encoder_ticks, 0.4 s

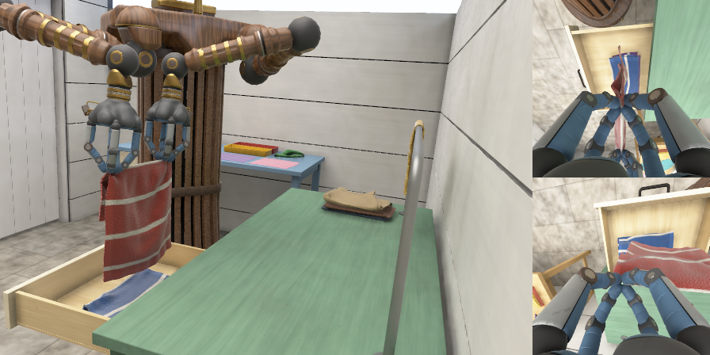R joints 81 103 -100 133 83 -77 -26, 506 -434 1095, 9 -14 -99, 20 97 -12, 8, tips 0 -14 176, 14 -1 176, -1 14 175, -9 1 174. L joints -5 105 -103 117 88 -68 22, 381 -246 1095, 10 -14 -99, 21 97 -12, 11, tips 0 18 176, 13 -2 174, 0 -13 176, -11 2 174. Torso joints 416. Base. Camera 1642 -675 1343, -82 53 -22, 53 85 7
2973,3219,912,3558,2994,1172,1750,8,0,-14,176,14,-1,176,-1,14,175,-9,1,174,1986,3242,874,3384,3047,1278,2296,11,0,18,176,13,-2,174,0,-13,176,-11,2,174,416,0,0,2048

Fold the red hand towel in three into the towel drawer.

3024,3207,885,3540,2963,1199,1655,0,0,-10,173,6,0,172,0,6,171,-5,0,171,1907,3218,852,3317,3032,1278,2346,0,0,13,174,8,0,172,0,-5,171,-6,0,171,417,0,0,2048
